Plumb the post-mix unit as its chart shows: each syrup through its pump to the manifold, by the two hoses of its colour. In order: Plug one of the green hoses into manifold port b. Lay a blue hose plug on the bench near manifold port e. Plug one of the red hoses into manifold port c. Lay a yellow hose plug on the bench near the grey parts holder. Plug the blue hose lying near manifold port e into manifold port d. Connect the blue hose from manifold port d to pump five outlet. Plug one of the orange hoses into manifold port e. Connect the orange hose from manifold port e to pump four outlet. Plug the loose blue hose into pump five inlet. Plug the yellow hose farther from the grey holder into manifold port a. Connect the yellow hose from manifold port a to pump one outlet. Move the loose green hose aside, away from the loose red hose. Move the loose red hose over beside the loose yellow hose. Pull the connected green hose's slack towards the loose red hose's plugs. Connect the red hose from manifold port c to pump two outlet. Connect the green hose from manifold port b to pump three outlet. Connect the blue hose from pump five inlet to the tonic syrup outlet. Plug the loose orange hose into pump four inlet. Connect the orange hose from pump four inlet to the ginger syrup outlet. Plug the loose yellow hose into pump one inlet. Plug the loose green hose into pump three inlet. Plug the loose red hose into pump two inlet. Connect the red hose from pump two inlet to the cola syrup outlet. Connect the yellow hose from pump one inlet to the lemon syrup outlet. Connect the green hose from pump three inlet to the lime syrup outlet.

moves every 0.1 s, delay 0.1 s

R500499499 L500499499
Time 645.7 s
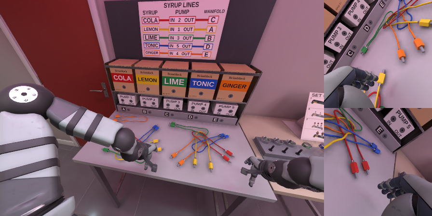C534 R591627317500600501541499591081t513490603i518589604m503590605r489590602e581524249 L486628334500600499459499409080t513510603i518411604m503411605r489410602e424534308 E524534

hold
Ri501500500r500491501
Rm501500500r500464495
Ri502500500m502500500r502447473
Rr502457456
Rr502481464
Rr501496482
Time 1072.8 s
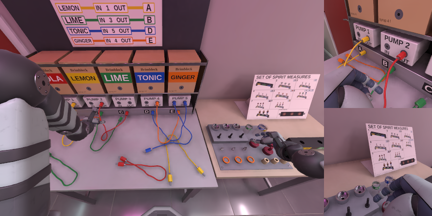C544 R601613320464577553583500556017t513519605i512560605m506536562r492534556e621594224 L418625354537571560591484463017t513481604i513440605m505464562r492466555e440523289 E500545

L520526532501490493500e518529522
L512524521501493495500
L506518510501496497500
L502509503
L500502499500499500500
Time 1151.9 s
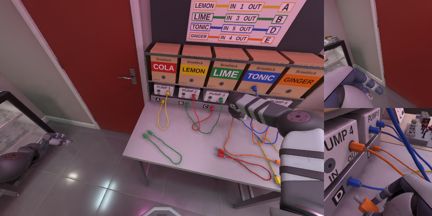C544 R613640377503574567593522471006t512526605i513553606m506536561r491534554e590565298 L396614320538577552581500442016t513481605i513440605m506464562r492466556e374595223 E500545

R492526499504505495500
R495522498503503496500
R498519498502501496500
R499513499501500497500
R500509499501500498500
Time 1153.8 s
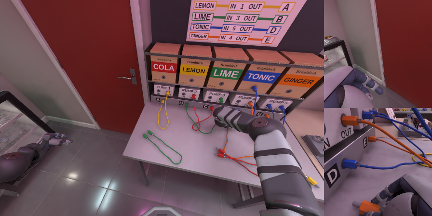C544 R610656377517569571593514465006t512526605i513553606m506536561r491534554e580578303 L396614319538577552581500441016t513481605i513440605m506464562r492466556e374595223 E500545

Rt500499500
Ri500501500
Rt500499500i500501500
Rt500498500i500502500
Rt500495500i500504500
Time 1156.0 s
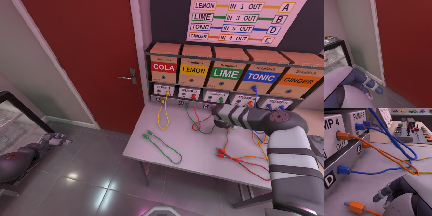C544 R603646369517569571593514465017t512519604i513560605m505536562r491534555e585568301 L396614319538577552581500441016t513481605i513440605m506464562r492466556e375595223 E500545

R500500499
hold
hold
R504502502500499501500
R509505508501498504500
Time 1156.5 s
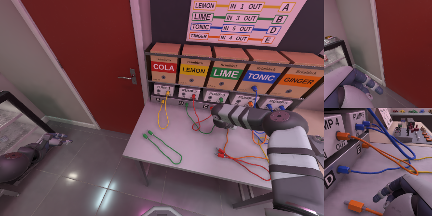C544 R602646369516569571593514465017t512519604i513560605m505536562r491534555e585568301 L396614319538577552581500441016t513481605i513440605m506464562r492466556e374595223 E500545

R515509512502497506500
R518512516502496507500
R515513513501497506500
R509514506501498503500
R503514501
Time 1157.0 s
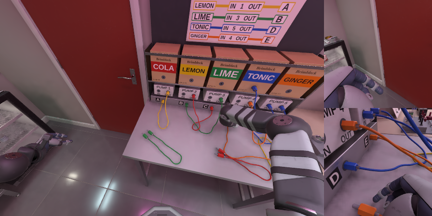C544 R609652376506568573592524470017t512519604i513560605m505536562r491534555e588571299 L396614319538577552581500441016t513481605i513440605m506464562r492466556e374595223 E500545

R501513500
R500511499
R500508498
R500505499
Ri499501500
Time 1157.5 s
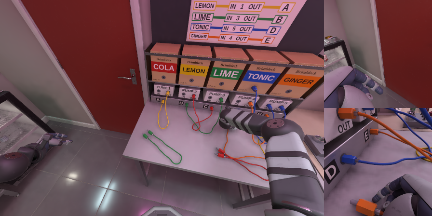C544 R610657376506567574593524471016t512519604i514558605m505536562r491534555e588576300 L396614320538577552581500441016t513481605i513440605m506464562r492466556e375595223 E500545

Ri498502500
Ri498503500
R499504499
Rt500503500i499499501
Rt500507500i499495501
Ri499495501
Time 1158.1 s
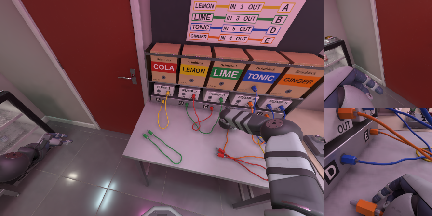C544 R610657376506567574593523471015t512519604i513557605m505536562r491534555e587576300 L396614320538577552581500442016t513481605i513440605m506464562r492466556e375595224 E500545

Rt501509498i500493498m500500499r500500499
Rt502520494i502483493m500500498r500500498
Rt504530487i505473486m501500497
R499499499t504531485i505473486r500500498
R499494498m500500497r500500498
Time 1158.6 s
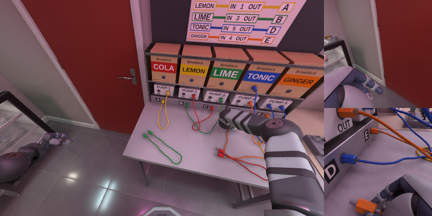C544 R610658376506567574593523471006t513525604i513551604m505536561r491534554e587576300 L396614320538577552581500442016t513481605i513440605m506464562r492466556e374595223 E500545

R500488498r500500498
R501482497t502522491i503479491m500500497r500500498
R502483497t501514495i502486495r500500498
R501487498t501512496i500487495m500500497r500500498
R500493499500500499500t504512496r500501498
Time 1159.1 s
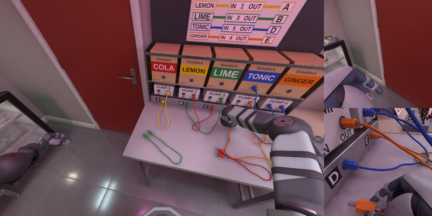C544 R610652375506568573593524471005t511527604i516552605m505536556r491534551e589571298 L396614319538577552581500441016t513481605i513440605m506464562r492466556e374595223 E500545

R500497499i501488496m500500498r500501498
hold
hold
R501498498m500501499r500501499
R503489497500500502500
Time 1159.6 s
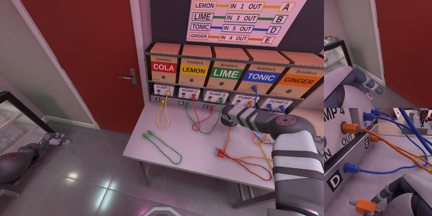C544 R610650375506568573593523471006t512526604i514552605m506536554r491535548e589570298 L396614319538577552581500441016t513481605i513440605m506464562r492466556e374595223 E500545

R506478496499500503500
R510467496497499502500
R514461497496497501500
R518460501496495497500
R522464506496494492500
